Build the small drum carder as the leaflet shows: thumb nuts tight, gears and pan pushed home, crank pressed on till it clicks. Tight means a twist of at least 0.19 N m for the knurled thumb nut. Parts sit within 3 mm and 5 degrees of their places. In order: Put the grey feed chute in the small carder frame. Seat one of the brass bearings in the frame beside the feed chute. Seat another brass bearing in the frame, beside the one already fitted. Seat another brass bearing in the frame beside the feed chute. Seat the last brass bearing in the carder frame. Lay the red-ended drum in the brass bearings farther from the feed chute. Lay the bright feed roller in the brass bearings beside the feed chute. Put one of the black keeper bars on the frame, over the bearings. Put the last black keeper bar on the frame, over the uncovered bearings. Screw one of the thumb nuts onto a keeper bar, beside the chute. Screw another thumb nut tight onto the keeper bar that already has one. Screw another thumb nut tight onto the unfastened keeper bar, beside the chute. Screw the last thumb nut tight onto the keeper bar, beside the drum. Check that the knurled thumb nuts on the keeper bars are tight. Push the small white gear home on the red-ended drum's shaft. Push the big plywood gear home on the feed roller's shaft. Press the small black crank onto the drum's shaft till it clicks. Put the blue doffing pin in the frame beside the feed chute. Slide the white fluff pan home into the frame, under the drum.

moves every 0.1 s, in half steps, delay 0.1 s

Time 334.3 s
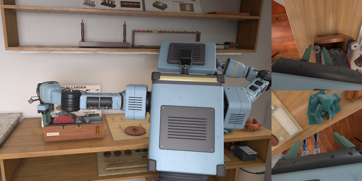C514 R624598614500600500600500491110e692562581 L370635574500600501511499599033e424581518

L495454532500488500500
L490458559500480500500
L484480582498472500500
L480502594498466500500
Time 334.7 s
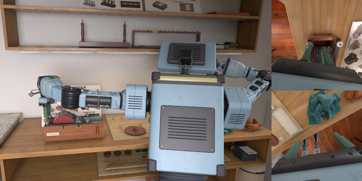C514 R624598614500600501600500491110e692562581 L369626580500600502503498600033e423580525

L481522588500468500500
L483536572500474500500
L488542549500480500500
L493538527500484502500
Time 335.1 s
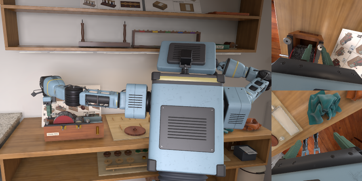C514 R624598614500600500600500491110e692562581 L365631600501600501478499598033e420583546

L496524510500490502500
L497526508
hold
hold
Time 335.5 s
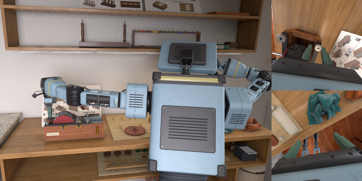C514 R625598613500600501600501491110e692562581 L364632601500600502472498596032e421584550

hold
L495512507
L495502507
L497496508
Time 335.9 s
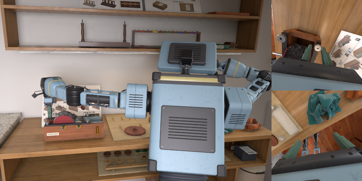C514 R625598613500600501600500491110e692562581 L364632601500600501472499596032e421584550

L500486500
L503488496
hold
hold
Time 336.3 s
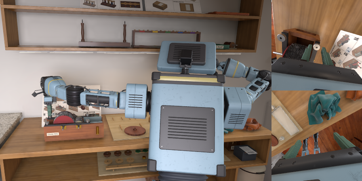C514 R625598614500600501600500491110e692562581 L364630602500600501473499596033e421584551

hold
L502508498
L503514496502498500500
L500518498
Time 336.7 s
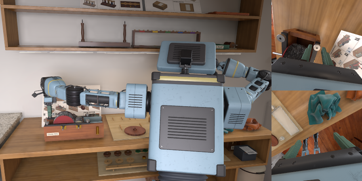C514 R624598614500600500600500491110e692562581 L364631602500600500473500596033e421584551

L500518500
L500512500
hold
hold
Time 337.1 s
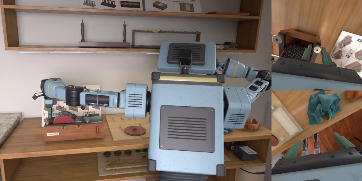C514 R624598614500600500600500491110e692562581 L364635602500600501472499596033e420584549

hold
L500500500500500500477
hold
L500500498
hold
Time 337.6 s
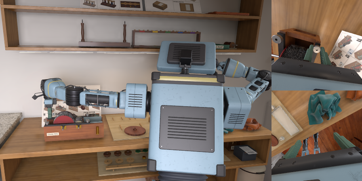C514 R624598614500600500600500491110e692562581 L364635602500600502472498596024e420584549

L500500498498508500500
L500500498498522500500
L500500498500532500500
L500500498500536500500
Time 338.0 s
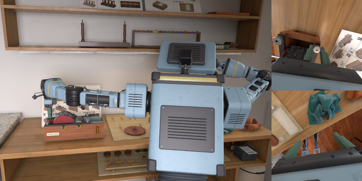C514 R624598614500600500600500491110e692562581 L364635602500600501476499597024e420584550

L500500498498528500500
L500500498498514500500
hold
hold
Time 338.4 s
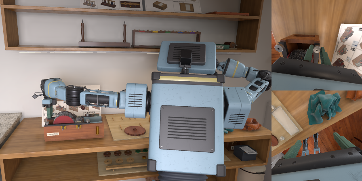C514 R624598614500600500600500491110e692562581 L364635602500600501497499600024e421584550

L500500498500510500500
L500500498500518500500
L500500498500520500500
L500500498500520500500
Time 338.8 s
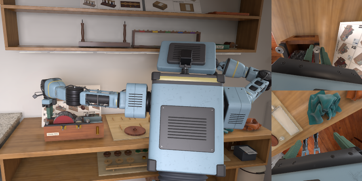C514 R624598614500600500600500491110e692562581 L364635602500600501502499600024e420584550

hold
hold
hold
L500500498500510500500
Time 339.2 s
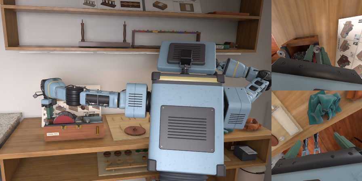C514 R624598614500600500600500491110e692562581 L364635602500600501513499599023e420584550

L500500498500518500500
L500500498500520500500
L498500498498518500500
L498500498498512500500
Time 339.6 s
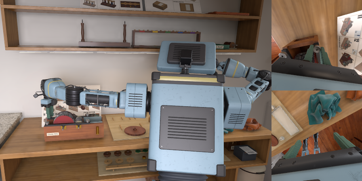C514 R624598614500600500600500491110e692562581 L364635602500600502524498597023e420584549

hold
hold
L500500498500516500500
L500500498500528500500
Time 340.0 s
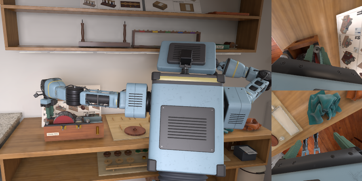C514 R624598614500600500600500491110e692562581 L364635602500600501528499596023e420584550

L500500498500522500500
hold
hold
L500500500500502500515
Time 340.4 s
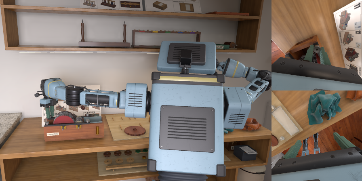C514 R624598614500600500600500491110e692562581 L364635602500600501540499592023e420584550

L500500500500502500511
L500500500
hold
hold
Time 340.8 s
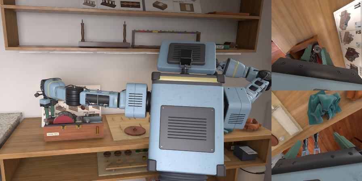C514 R624598614500600500600500491110e692562581 L364635602500600501541499591034e420584549

hold
L504476499
L513452496500498500500
L542438489e497494459
L574438482500496500500
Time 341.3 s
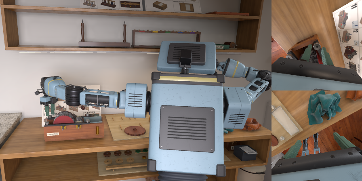C514 R624598614500600500600500491110e692562581 L365630602500600501541499591034e420583548

L596450476500496500500
L608464472
L617476471500498498500
L621486472500496498500
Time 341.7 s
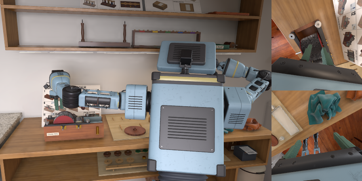C514 R624598614500600500600500491110e692562581 L385619597499600501539499592034e421580531

L621498472e519482436
L623508471499498496500e520484443
L617524471499496496500e516496452
L604540475
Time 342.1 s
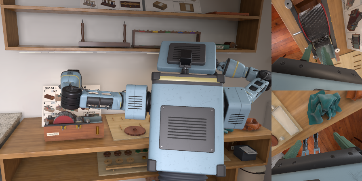C514 R624598614500600500600500491110e692562581 L411617590499600501537500593034e425577516

L576548483501496496500
L549546488
L525530494
L509514497
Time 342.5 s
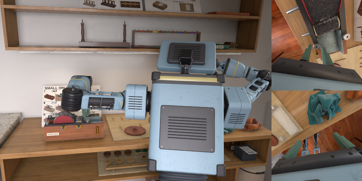C514 R624598614500600500600500491110e692562581 L428627587500600501534499594034e428577510

hold
hold
L500500500500498500500
hold
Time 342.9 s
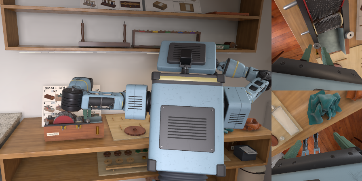C514 R624598614500600500600500491110e692562580 L429628586500600501534499594034e428577509

hold
L498514500
L498526500500502500500
L500532500
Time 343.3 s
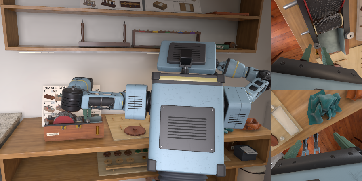C514 R624598614500600500600500491110e692562580 L428630586500600501534499594034e428577509

L500528500
L500518500
hold
hold
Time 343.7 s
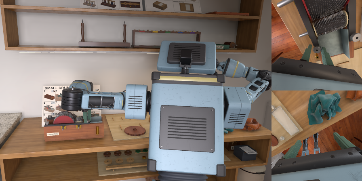C514 R624598614500600500600500491110e692562580 L428635586500600501534499594034e428577509

hold
L500500500500500500477
hold
hold
hold
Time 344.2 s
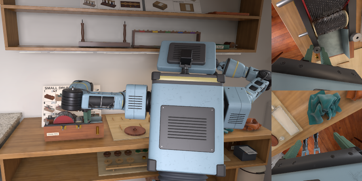C514 R624598614500600500600500491110e692562580 L428635586500600501534499594023e428577509

L500500500500508500500e500508502
L500500500500522500500e500508502
L500500500500532500500
L500500500500536500500
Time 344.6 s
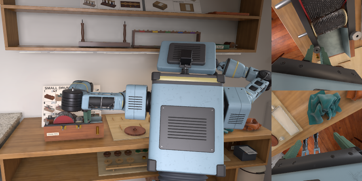C514 R624598614500600500600500491110e692562581 L428635586500600501538499592023e428578509

L500500500500528500500
L500500500500516500500
hold
hold
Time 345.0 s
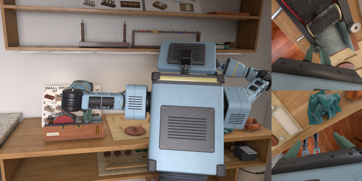C514 R624598614500600500600500491110e692562581 L428635586500600501557499582023e428578509

L500500500500502500514
L500500500500502500510
hold
L500500500500500500500
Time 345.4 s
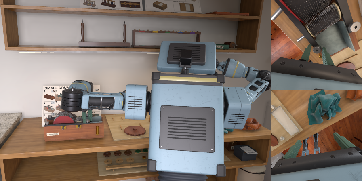C514 R624598614500600500600500491110e692562581 L428635586500600501557499582036e428578509

hold
hold
L504476503502498502500
L512454510502494502500e497502508
L534454526502492502500e487504528
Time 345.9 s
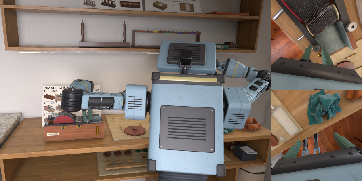C514 R624598614500600500600500491110e692562581 L429632587499600501557499582033e428578509

L559466545501492504500e479504553
L581480561501490504500
L596492569502490502500
L603498571504492503500
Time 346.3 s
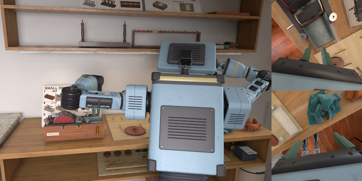C514 R624598614500600500600500491110e692562581 L443625598496600503551500586033e424579520

L608504567503492505500
L611508564502492502500
L611512560502494502508
L613516552502494502500
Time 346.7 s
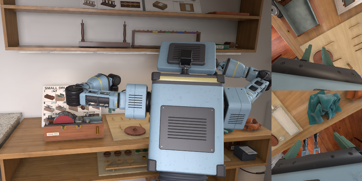C514 R624598614500600500600500491110e692562581 L467626612493600504546500589033e420583549

L616518544502494502500e539534641
L620520535502494502500
L622522525502492502500
L622528509501490504500e578526621
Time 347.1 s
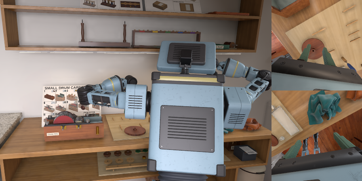C514 R624598614500600500600500491110e692562581 L492630621491599505541500591041e429591581

L620528496503486507500e586498610
L613528483504478511500e592474601
L598530474506470513500e602460589
L578532469505460519500e606454579
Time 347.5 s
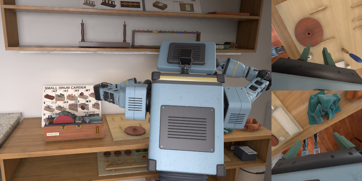C514 R624598614500600500600500491110e692562580 L518637620483598505529500596041e448592606

L560526472504452525500e608446565
L541522475501446529500e603442548
L526520478499442528500e590454532
L516520480495442530500e571472522
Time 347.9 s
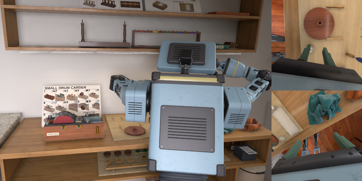C514 R624598614500600501600500491110e692562581 L529642615466594500497500600041e472580621

L511514484493446527500e560480515
L506512487492450525500e539500511
L504512487488452522500e525516508
L504512487486454520500
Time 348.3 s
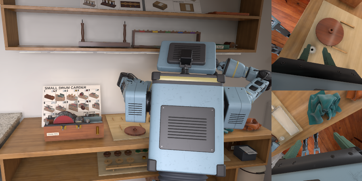C514 R624598614500600500600500491110e692562581 L532646611451583474453499588041e486576624

L504510489487454518500
L504512489483452517500
L504512490483454517500
L503510492485462514500
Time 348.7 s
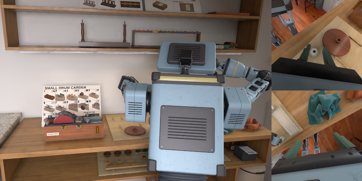C514 R624598614500600501600500491110e692562581 L533648608454571447425500566041e488582625

L503508494488472508500
L501506496493484505500
L500504498498494502500
L500500500498498500500
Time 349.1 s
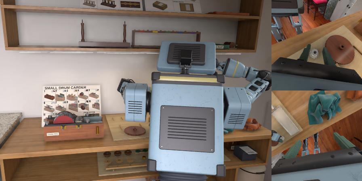C514 R624598614500600500600500491110e692562581 L533650607460565435414499551041e486587625

hold
L500500500
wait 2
L500512500
L500524500e506508501
